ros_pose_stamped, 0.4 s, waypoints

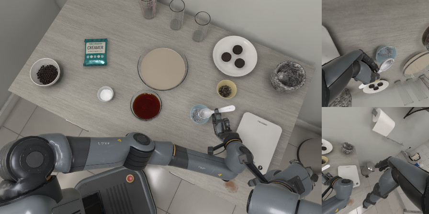R 619 3 406, 0 0 -100, 100 0 0, 96, tips 17 -13 122, 29 106 123, 6 107 125, -18 107 121. L 627 243 92, 16 98 -7, -4 8 100, 0, tips 17 -40 123, 24 -56 124, 6 -54 122, -14 -43 57. Camera 364 108 1053, 6 23 -97, 95 -32 -1
right_pose: {position: {x: 0.6187, y: 0.0032, z: 0.4058}, orientation: {x: -0.707, y: -0.707, z: 0.000, w: 0.000}}
right_gripper: {position: 0.0960}
right_thumb: {thumb_x: 0.0168, thumb_y: -0.0127, thumb_z: 0.1219}
right_index: {index_x: 0.0291, index_y: 0.1060, index_z: 0.1235}
right_middle: {middle_x: 0.0056, middle_y: 0.1070, middle_z: 0.1246}
right_ring: {ring_x: -0.0180, ring_y: 0.1068, ring_z: 0.1211}
left_pose: {position: {x: 0.6273, y: 0.2429, z: 0.0918}, orientation: {x: 0.038, y: 0.731, z: 0.677, w: 0.073}}
left_gripper: {position: 0.0000}
left_thumb: {thumb_x: 0.0167, thumb_y: -0.0399, thumb_z: 0.1232}
left_index: {index_x: 0.0243, index_y: -0.0557, index_z: 0.1241}
left_middle: {middle_x: 0.0056, middle_y: -0.0535, middle_z: 0.1223}
left_ring: {ring_x: -0.0135, ring_y: -0.0426, ring_z: 0.0569}

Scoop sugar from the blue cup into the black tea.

right_pose: {position: {x: 0.6185, y: 0.0033, z: 0.4058}, orientation: {x: -0.707, y: -0.707, z: 0.000, w: 0.000}}
left_pose: {position: {x: 0.6222, y: 0.2445, z: 0.0957}, orientation: {x: 0.041, y: 0.731, z: 0.677, w: 0.076}}
left_thumb: {thumb_x: 0.0171, thumb_y: -0.0509, thumb_z: 0.1192}
left_index: {index_x: 0.0243, index_y: -0.0494, index_z: 0.1218}
left_middle: {middle_x: 0.0056, middle_y: -0.0481, middle_z: 0.1193}
left_ring: {ring_x: -0.0134, ring_y: -0.0424, ring_z: 0.0573}
